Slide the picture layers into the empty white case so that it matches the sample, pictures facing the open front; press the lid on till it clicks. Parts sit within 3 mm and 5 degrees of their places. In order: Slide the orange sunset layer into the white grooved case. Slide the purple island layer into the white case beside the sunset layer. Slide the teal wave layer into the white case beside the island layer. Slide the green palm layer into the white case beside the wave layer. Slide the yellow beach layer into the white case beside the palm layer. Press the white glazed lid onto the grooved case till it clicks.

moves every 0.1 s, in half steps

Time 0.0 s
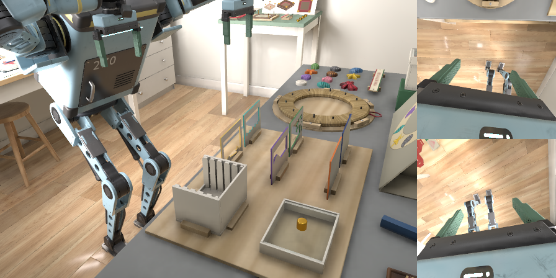C528 R436568497500600499435499424110e386527440 L523569547500600500434500425110e529527624

hold
B504500502
B513499507
B526499513
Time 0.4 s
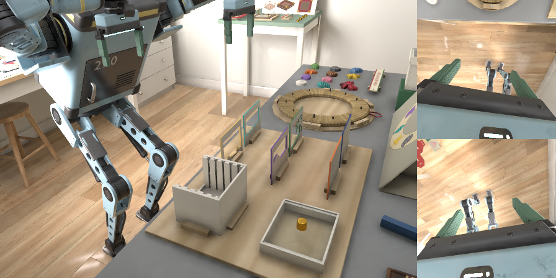C528 R440568496500600499436499423110e389527439 L526569547500600500435500424110e530527623

B539498519
B550498523
B557498527
B561498530
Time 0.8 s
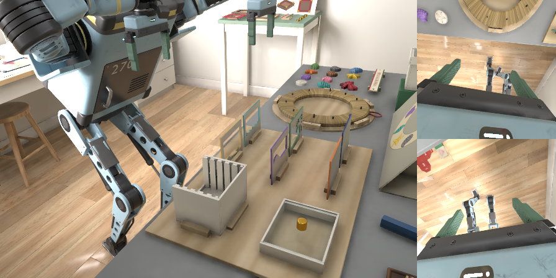C528 R463568484500600499442499419110e413527425 L545569541500600500441500420110e542527619

B562498531
B559498529
B555498527
B547498523
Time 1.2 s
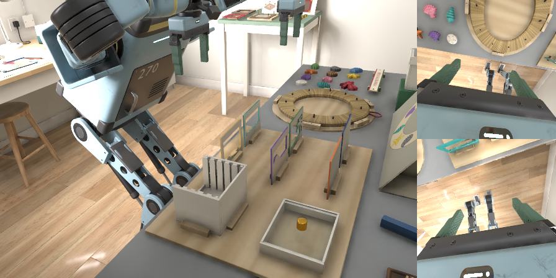C528 R490568473499600499449499414110e447527410 L567569537500600500448500415110e557527614

B538499518
B526499513
B513499507
hold
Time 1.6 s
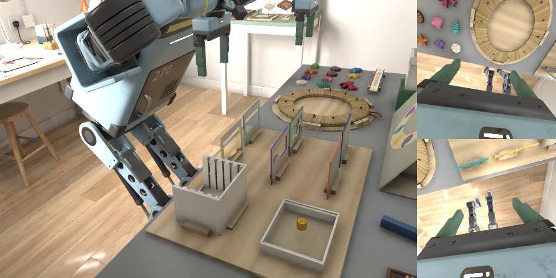C528 R501568469499600500452499412110e463527403 L576570536500600500451500413110e564527612

hold
hold
hold
hold
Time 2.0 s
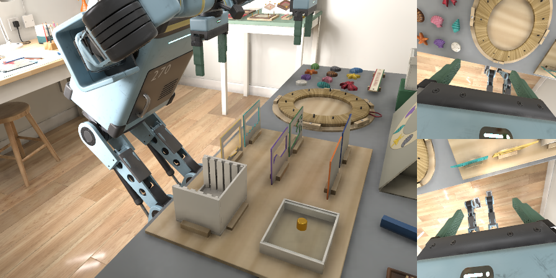C528 R500568469500600499452499412110e463527404 L575569536500600500451500413110e564527612

hold
hold
E497500
E479500
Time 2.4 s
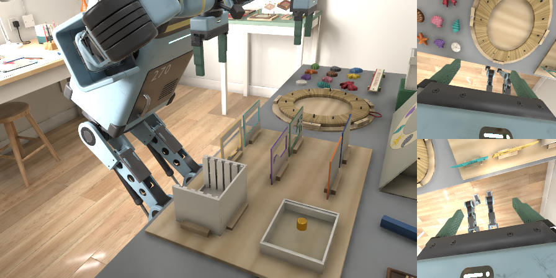C528 R500568469500600499452499412110e463527403 L575569536500600500451500413110e564527612

E449500
E416500
E394500
E388500
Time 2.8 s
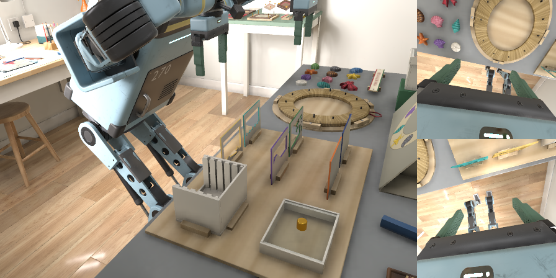C528 R500568469500600499452499412110e463527403 L575569536500600500451500413110e564527612

E403500
E434500
hold
hold
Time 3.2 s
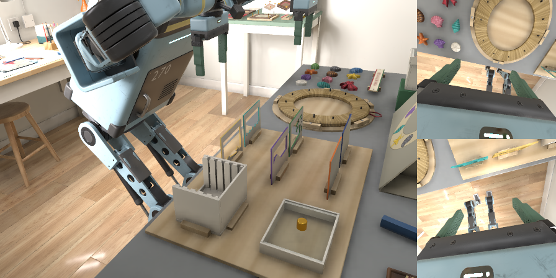C528 R500568469500600499452499412110e463527403 L575569536500600500451500413110e564527612

hold
hold
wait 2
R524506475500518500460
R551514448500536500460
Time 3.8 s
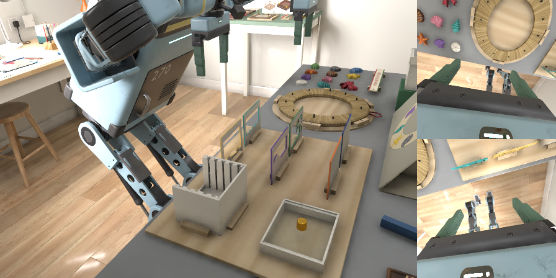C528 R502569468500600499448499415106e462528403 L575569537500600500451500413110e564527612

R567520431500548500460
R572520424500554500460e492514492
R575520421500556500463e497508497
R575520421500556500500
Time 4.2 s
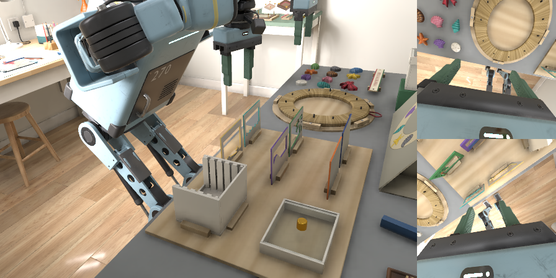C528 R518573452499600500419499441048e461531401 L575569536500600500451500413110e564527612

R578522420498556499500
R578522420498556499500
R575522421499556497500
R575522421499558497500
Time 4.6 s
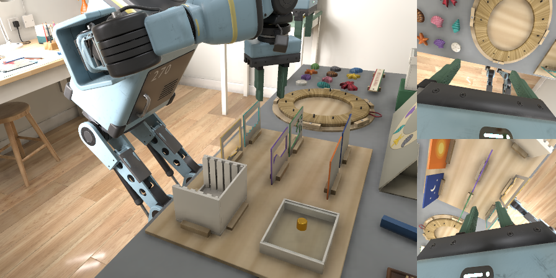C528 R535578434499600500402499480040e465535402 L575569536500600500451500413110e564527612

R578520420498558499500e537502520
R579522423500556500500
R579520423499556497500
R574522423499554497500
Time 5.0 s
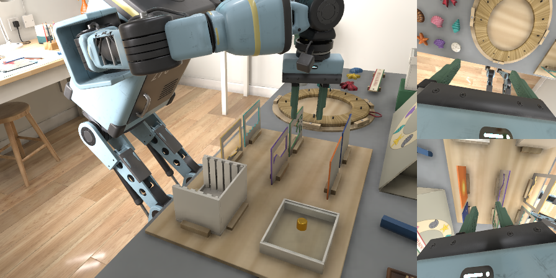C528 R552582417499600500403499524040e476537408 L575569536500600500451500413110e564527612

R564518436498546499500
R548514453498536499500
R528506475499520497500
hold
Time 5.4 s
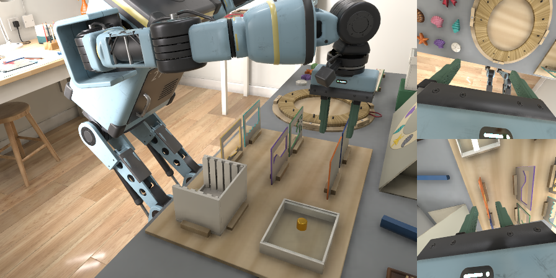C528 R562585406500600500413500549040e486539416 L575569536500600500451500413110e564527612

R503498499
hold
hold
hold
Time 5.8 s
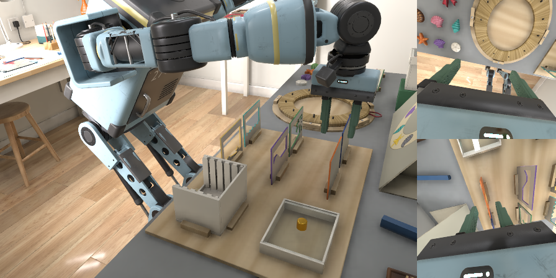C528 R562585406500600500413500549040e486539416 L575569536500600500451500413110e564527612

hold
R503530503500498500486
R507560503
R507558499501498503500
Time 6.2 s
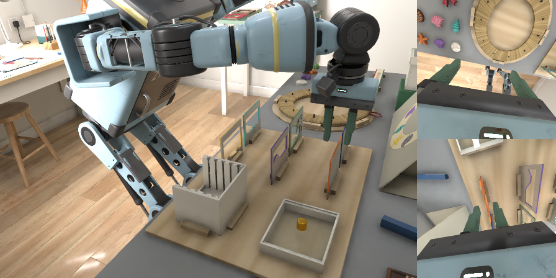C528 R563592407500600500412500548026e486542416 L575569537500600500451500413110e564527612

R508536497
R505518498
hold
hold
hold
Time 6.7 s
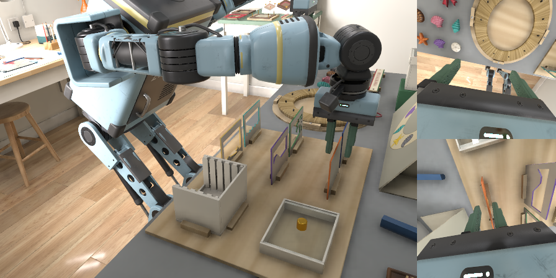C528 R564597406499600500412499547026e488545417 L575569536500600500451500413110e564527612

R500500500500500500474
hold
hold
hold
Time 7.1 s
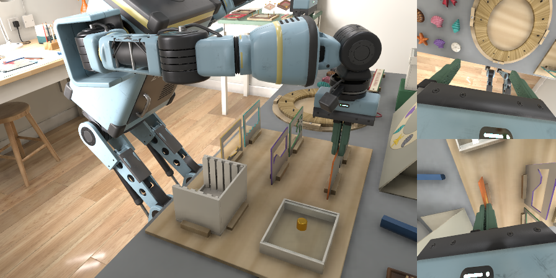C528 R564597406499600500412499547002e488545417 L575569536500600500451500413110e564527612

R500482500
R500452500
R485432496
R455428487498500499500
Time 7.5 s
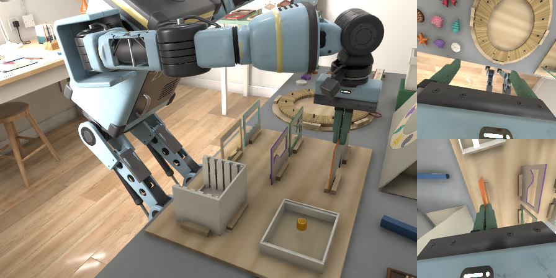C528 R563588406499600500412499547002e487540417 L575569537500600500451500413110e564527612

R430432476497500501500
R416438473
R410446472498500504500
R404454470497500503500e412474456
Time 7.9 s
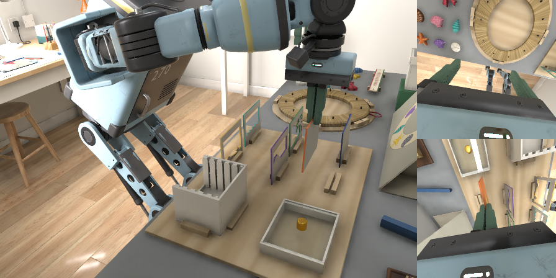C528 R546574400499600498412500547002e470534405 L575569536500600500451500413110e564527612

R400466468497498503500
R399480468
R397492467498500504500
R395498466497500503500
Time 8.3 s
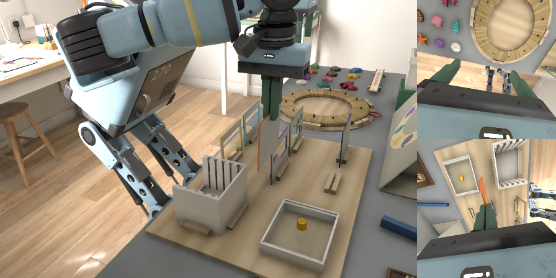C528 R523569393498600496412500547002e449533397 L575569536500600500451500413110e564527612

R407504469
R424512474499500502500
R451514483
R481508494499500502500
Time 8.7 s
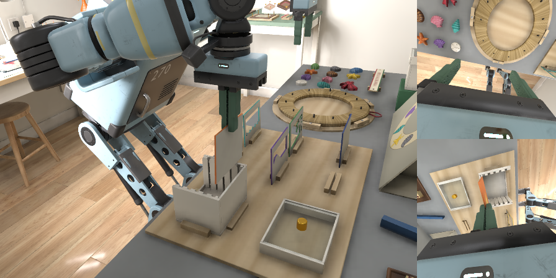C528 R507571387497600494411500546002e434536393 L575569536500600500451500413110e564527612

hold
hold
hold
R501514498500502500500
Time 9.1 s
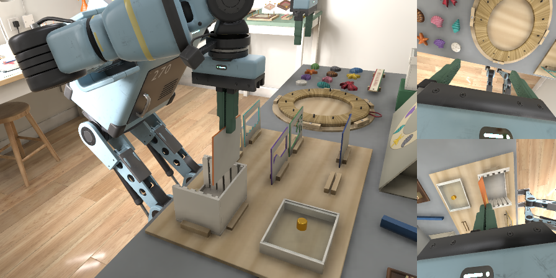C528 R506571387496600494411500546002e434536393 L575569536500600500451500413110e564527612

R501528498499502502500
R500526500499502502500
R501520503
R498520499503500497500
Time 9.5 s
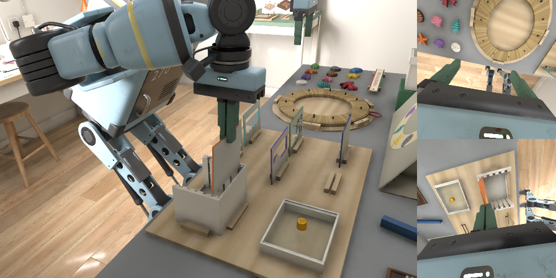C528 R507576387495600494412499548002e433538393 L575569536500600500451500413110e564527612

R496526494506500496500
R497540492509500495500e484514497
R496554494509500495500e484514497
R497558497
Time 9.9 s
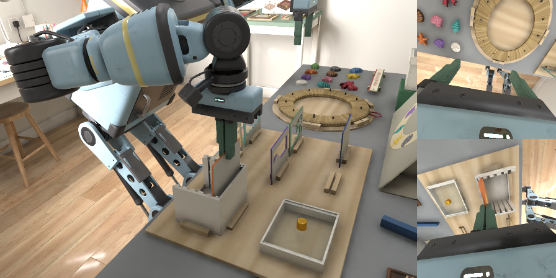C528 R506585386499600500412499548002e430541392 L575569536500600500451500413110e564527612

R499556497
R500544500
R500530500
R500514500
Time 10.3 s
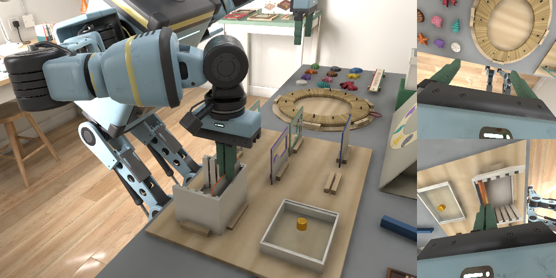C528 R506595386499600500412499547002e429545392 L575569536500600500451500413110e564527612

hold
hold
R500502500499500502510
R500502500500500500507
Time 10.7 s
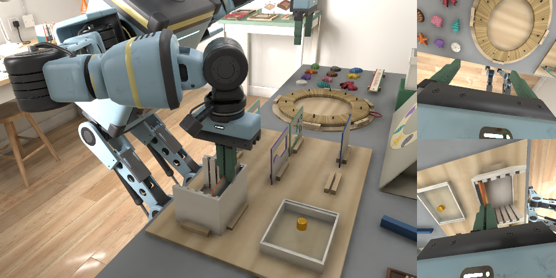C528 R506595386499600500412499548009e429545392 L575569536500600500451500413110e564527612

R500500500500500500500
hold
R500484500
R501458498
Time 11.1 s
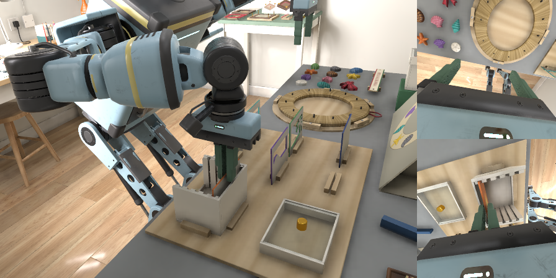C528 R505594386499600500412499548007e429545392 L575569536500600500451500413110e564527612

R513454514
R537476542
R557494561
R564500569e560484508
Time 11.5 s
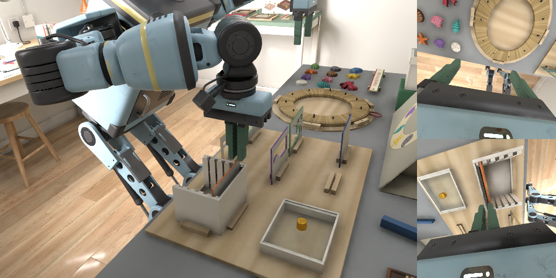C528 R513588394499600500412499547007e436542393 L575569536500600500451500413110e564527612

R563500571
R565498571501500498500
R565498571
R565498571
